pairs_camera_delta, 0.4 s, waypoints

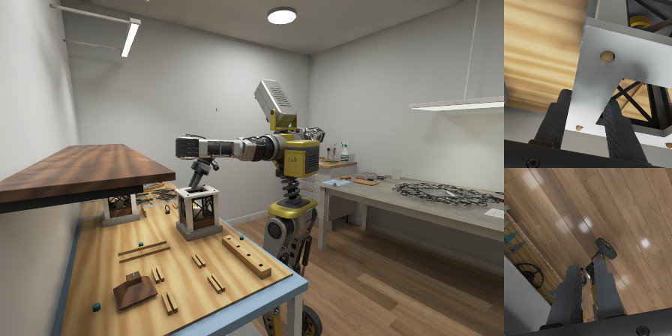R 179 -84 1641, 1 99 17, 97 -5 25, 14. L -290 88 1116, -41 90 -12, 55 13 -82, 34. Base. Camera 486, -1 -99 -17

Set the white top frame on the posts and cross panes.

R: position x=+1 y=+0 z=+0 rotation rx=+0.3 ry=-0.4 rz=-0.3 | L: position x=+0 y=+4 z=+1 rotation rx=+0.0 ry=+0.0 rz=+0.0 grip=-10
